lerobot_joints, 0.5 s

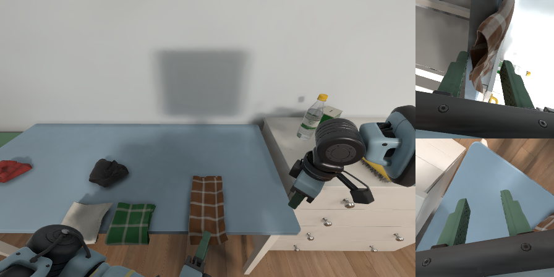R joints 136 54 -118 123 95 -74 19, 419 -249 933, 0 1 -100, -71 70 1, 40. L joints 73 21 -122 120 -47 -95 13, 353 5 805, 92 -34 -18, 17 -6 98, 42. Torso joints 423. Base. Head 0 40. Camera 190 0 1340, 77 0 -64, 0 -100 0
{"right_j1.pos": 135.6, "right_j2.pos": 54.2, "right_j3.pos": -117.5, "right_j4.pos": 122.6, "right_j5.pos": 94.8, "right_j6.pos": -74.5, "right_j7.pos": 19.2, "right_grip.pos": 37, "left_j1.pos": 72.7, "left_j2.pos": 20.5, "left_j3.pos": -121.8, "left_j4.pos": 119.7, "left_j5.pos": -47.4, "left_j6.pos": -95.2, "left_j7.pos": 13.0, "left_grip.pos": 38, "t1.pos": 422.6, "forward.pos": 0.0, "left.pos": 0.0, "turn_left.pos": 0.0, "pan.pos": 0.0, "tilt.pos": 40.0}

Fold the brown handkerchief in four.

{"right_j1.pos": 135.7, "right_j2.pos": 54.2, "right_j3.pos": -117.5, "right_j4.pos": 122.6, "right_j5.pos": 94.9, "right_j6.pos": -74.5, "right_j7.pos": 19.2, "right_grip.pos": 37, "left_j1.pos": 72.7, "left_j2.pos": 20.9, "left_j3.pos": -120.6, "left_j4.pos": 119.0, "left_j5.pos": -47.1, "left_j6.pos": -93.6, "left_j7.pos": 12.9, "left_grip.pos": 38, "t1.pos": 422.0, "forward.pos": -0.1, "left.pos": 0.0, "turn_left.pos": 0.0, "pan.pos": 0.0, "tilt.pos": 40.0}
